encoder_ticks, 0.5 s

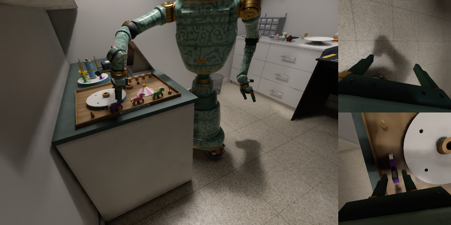R joints 83 34 -93 55 -130 84 45, 628 -346 866, 15 -15 -98, -69 -73 1, 40. L joints -47 15 -13 67 -53 -38 31, -123 392 543, 8 46 -89, 84 45 31, 110. Torso joints 338. Base. Camera 1201 147 1233, -78 -30 -55, -32 95 -6
2989,2432,994,2674,569,2999,2559,40,1514,2216,1904,2807,1444,1613,2396,110,338,0,0,2048

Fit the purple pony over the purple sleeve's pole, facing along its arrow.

2977,2428,996,2666,569,2986,2564,34,1514,2216,1904,2807,1444,1613,2396,110,338,0,0,2048
